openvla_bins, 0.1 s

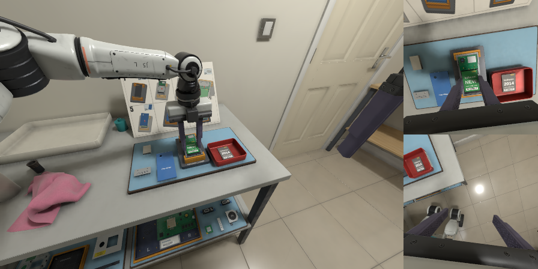R 337 35 247, 0 79 61, 98 12 -15, 128. L -37 37 503, 0 80 61, 96 -18 23, 43. Base. Head 11 37. Camera 395, 0 -79 -61

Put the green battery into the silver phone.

128 128 128 128 128 128 255 128 128 128 128 128 128 116 128 128 128 128 128
